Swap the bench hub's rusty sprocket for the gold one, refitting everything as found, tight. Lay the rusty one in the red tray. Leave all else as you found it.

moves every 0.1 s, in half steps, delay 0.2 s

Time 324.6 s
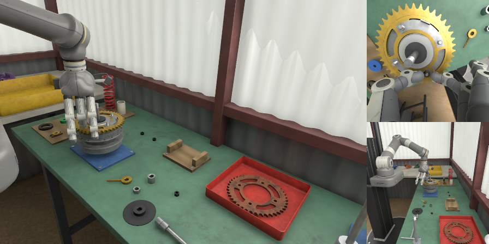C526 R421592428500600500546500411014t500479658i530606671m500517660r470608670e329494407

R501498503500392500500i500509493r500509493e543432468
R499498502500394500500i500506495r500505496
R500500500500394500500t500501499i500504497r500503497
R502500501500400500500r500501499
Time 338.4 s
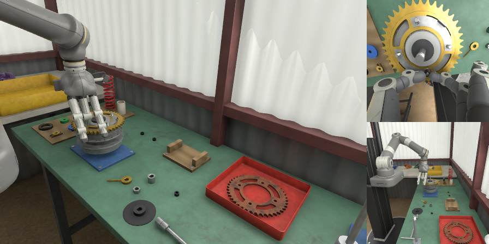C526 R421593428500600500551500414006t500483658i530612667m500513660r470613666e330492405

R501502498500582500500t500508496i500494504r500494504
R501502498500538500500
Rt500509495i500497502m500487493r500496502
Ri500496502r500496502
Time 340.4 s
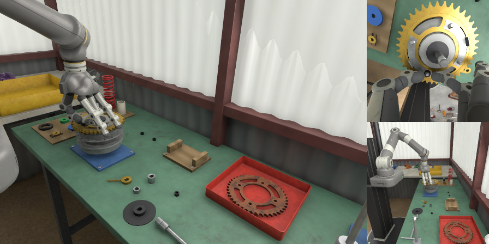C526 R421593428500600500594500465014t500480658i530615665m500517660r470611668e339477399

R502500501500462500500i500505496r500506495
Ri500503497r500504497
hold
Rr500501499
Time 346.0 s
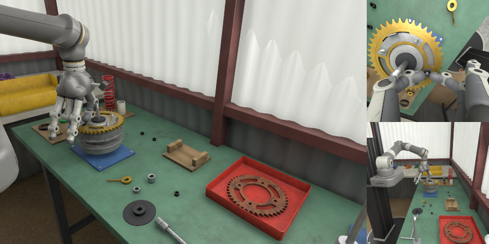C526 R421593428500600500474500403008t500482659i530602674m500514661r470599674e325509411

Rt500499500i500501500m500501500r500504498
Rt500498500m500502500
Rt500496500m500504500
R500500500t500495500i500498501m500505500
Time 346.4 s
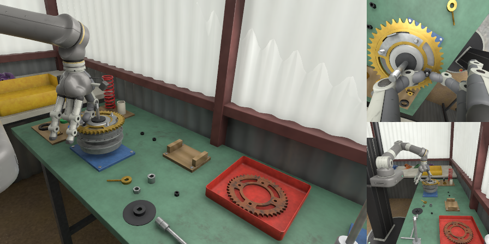C526 R421593428500600500474500403008t500482659i530603674m500514660r470600674e325509411

Ri500511493m500505500r500512493
Rt500498499i500514491r500515490
Rt500500499i500512492r500517488
Ri500507495r500511491
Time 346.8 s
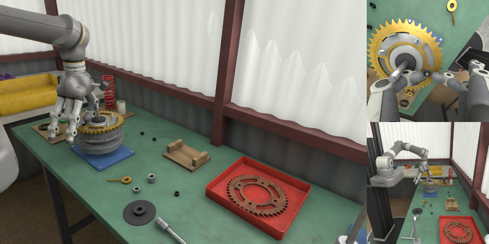C526 R421593428500600500474500403017t500478659i530604673m500518661r470604672e325509411

Ri500505496r500509493
Ri500505496
Ri500505496r500503497
R500486500500498500500t500499500i500505496m500501499r500501499
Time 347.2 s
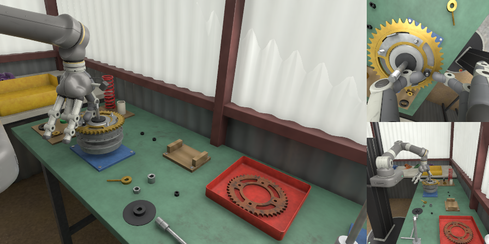C526 R421593428500600500474500403019t500477658i530616664m500520661r470623659e325509411

R501464498500496500500i500505495r500501499
R502440501500476500500i500505496r500504496
R508420506500442500500r500504497
R521418513498416499500
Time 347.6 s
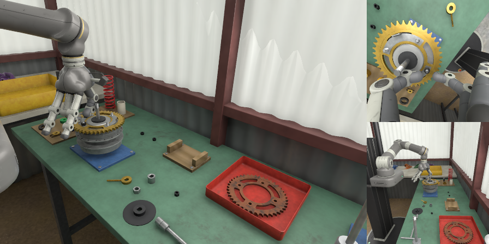C526 R421587427500600500478500402020t500477658i530621661m500521660r470622659e325506410

R533428520498402499500i500504496r500502498
R547452532500400500500
R565480542500400500500
R575506548500404500500i500504496
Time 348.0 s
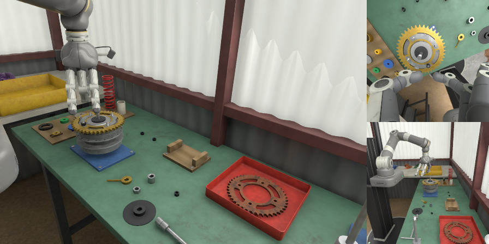C526 R426571431500600500543500410021t500477658i530622659m500521660r470625657e333483401

R578524552500412500500i500503497e607464529
R578534552500420500500e601486539
R578540552501424498500e595500541
R578544552503426499500e591510542
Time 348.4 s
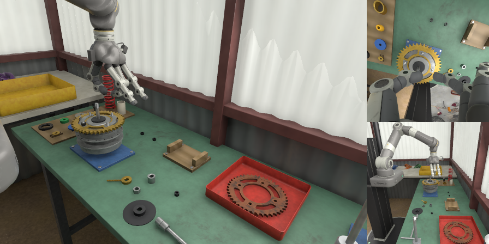C526 R443573442499600499592500460021t500477658i530621660m500521660r470625656e356469403

R576546551503426499500i500503497e589518541
R573552547503422499500e588524538
R569562543502418501500e587530536
R560574538502414501500i500503497e584534532
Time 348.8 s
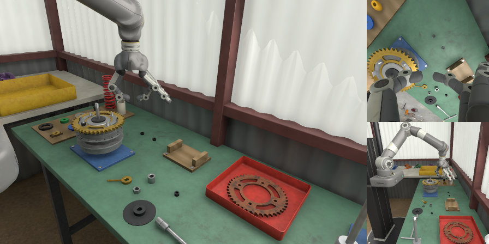C526 R460582454500600499598500519021t500477658i530620661m500521660r470625656e378471412

R552584532503412499500
R538594524503414499500i500503497
R524598514501418498500i500503497
R514590508500430500500i500503497
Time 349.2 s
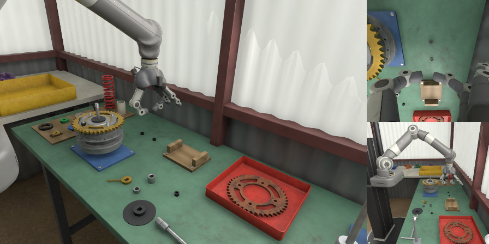C526 R473598462500600500565500576021t500477658i530618662m500521660r470625656e397478419

R506572502502448501500i500503497e536528513
R499548497502468501500
R497522497i500505496
Ri500506495
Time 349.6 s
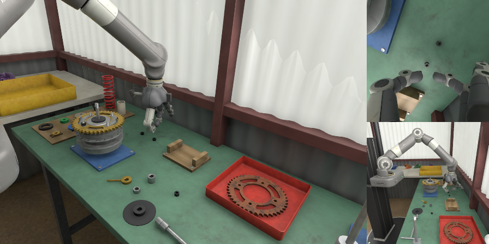C526 R476615464500600500522500598021t500477658i530616665m500521660r470625656e408485423

hold
Ri500505496
Ri500505496
R498502499i500505496
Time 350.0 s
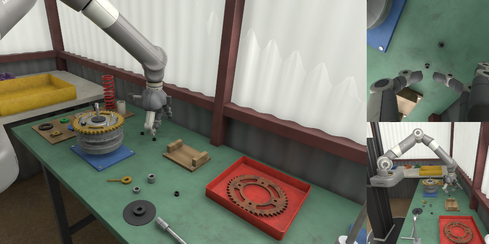C526 R476616464500600500520500598021t500477658i530619662m500521660r470625656e409486423

R498516499i500503497
R497530501500498500500
R500534500
R500528500
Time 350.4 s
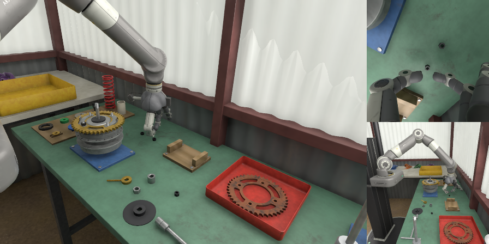C526 R475619464500600500520500598021t500477658i530623658m500521660r470625656e410487423

R501522498
R500516500
R500510500
hold
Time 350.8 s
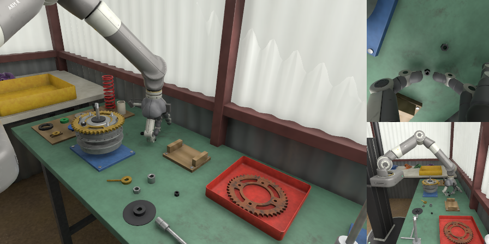C526 R476624464500600500519500598021t500477658i530624657m500521660r470625656e411490425

hold
hold
Rt500505500m500495500
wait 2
Rt500504500m500495500
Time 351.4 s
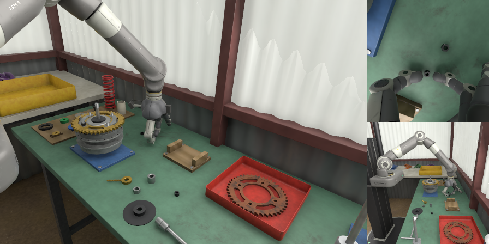C526 R475625464500600500519500598021t500477658i530624657m500521660r470625656e412491425

Rm500495500
Rt500503500
Rt500504500m500495500
Rt500500499m500498499r500499501
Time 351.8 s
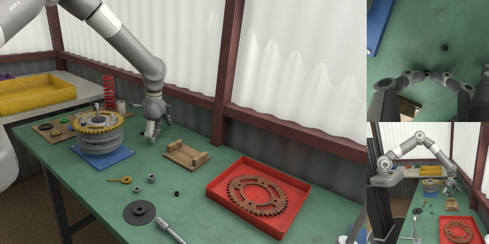C526 R475625464500600500519500598008t500482658i530624657m500514660r470625656e412491425

Rt500504497i500495504m500493496r500495505
Rt500507495i500493506m500488492r500493506
R500498500t500508495i500492506m500486492r500493506
R500488500t500509495i500492506m500485492r500492506
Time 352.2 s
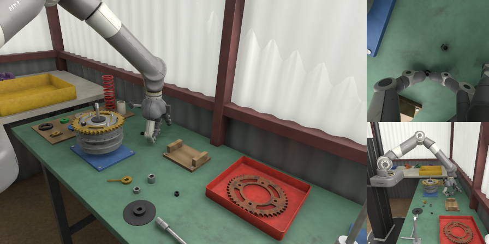C526 R475625464500600500519500598006t500483658i530623658m500513660r470624658e412491425

R498474499500498500500i500492506r500492506
R498452499500494500500i500492505r500492506
R494432498500488500500i500492505r500492505
R483420493500480500500t500510494i500492505r500492505e474448468
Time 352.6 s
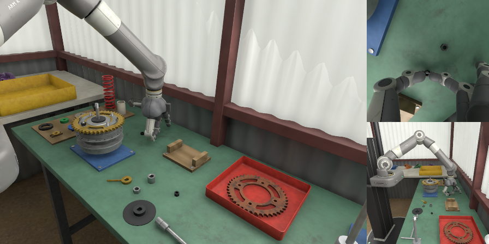C526 R475624464500600500519500598006t500483658i530615665m500512660r470616665e411489424

R469414487500472500500i500492505r500494504e467440460
R452420480498468499500i500492505r500493504
R439430475497470501500i500492504r500495502
R432438472497472501500r500498501
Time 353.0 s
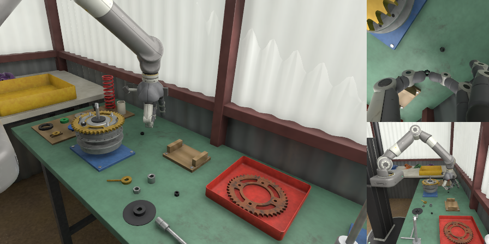C526 R473608463501600501507499600006t500483658i530605671m500512660r470606671e406477417

R429440473499470502500r500497501
R427440472499470502500i500498501r500496502
R428444470497470501500
R426464470497464501500
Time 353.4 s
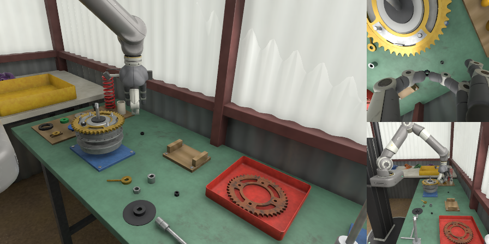C526 R459593457501600501483499599006t500483658i530597675m500512660r470601674e397463403

R431490474497460501500i500499500r500498501e478474454
R455520484497466501500e487494488
R481538494500478500500e499506513
R496530498500490500500
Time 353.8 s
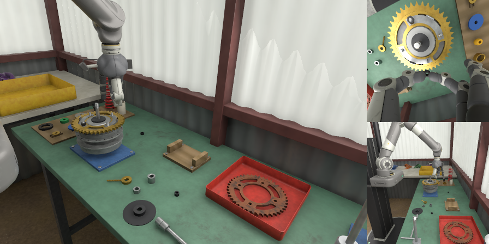C526 R441583450500600501454499589006t500483658i530595676m500512660r470597676e391454389

hold
hold
hold
R500502500
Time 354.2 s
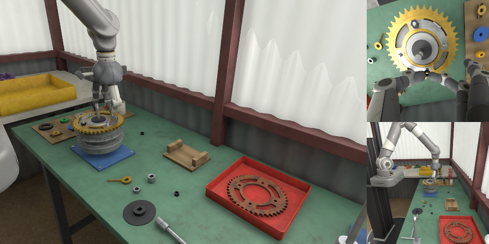C526 R439589449501600500445500584006t500483658i530594676m500512660r470596676e391455391

R500504500
R500508500
R499510502
hold
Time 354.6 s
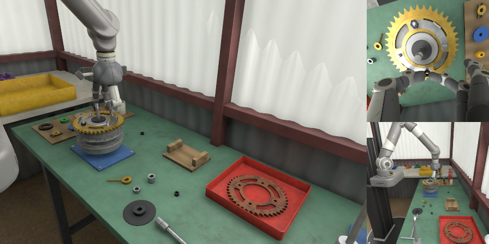C526 R439589449500600500446500584006t500483658i530594676m500512660r470596676e391455391

R500502500
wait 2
R500506500
R500510500500504500500
R500508500500530500500
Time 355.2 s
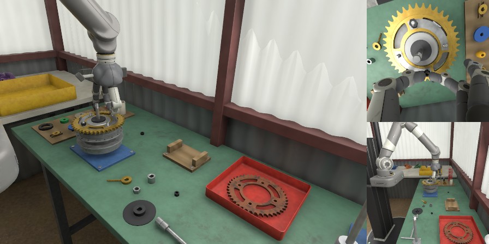C526 R439590449500600500446500584006t500483658i530594676m500512660r470596676e391455392

R502502501500558500500
R502502501500570500500
R502502501500572500500e474510515
R501502498500574500500
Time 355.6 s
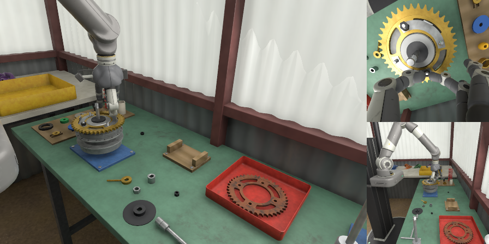C526 R439592449500600500459500591006t500483658i530594676m500512660r470596676e390456394

R501502498500568500500
R501502498500542500500
hold
R500502500500502500500
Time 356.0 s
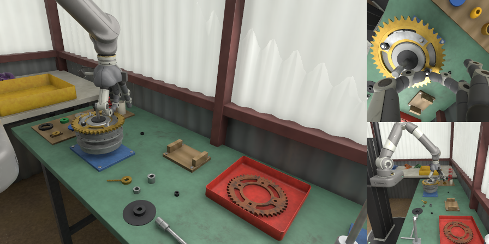C526 R439592449500600500519500598006t500483658i530594676m500512660r470596676e385458397

hold
Rt500508496m500489494r500499500
Rt500503498m500496498
R500502500500498500500t500499500m500501500r500501500
R500502500500492500500t500498500m500502500r500501500
R500502500500480500500t500496500m500504500
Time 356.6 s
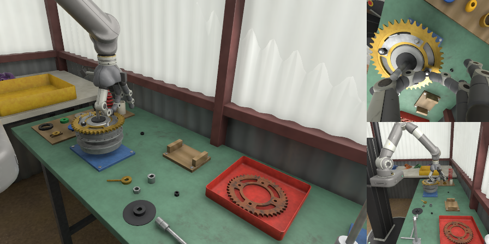C526 R439592449500600500525500597006t500482658i530594676m500512660r470595676e384458397

R498502499500444500500
R499500497500408500500i500502499m500503500r500502499e528490485
R501498498500394500500t500501500i500515492m500502500r500515492
R498498499500392500500i500520489r500517490
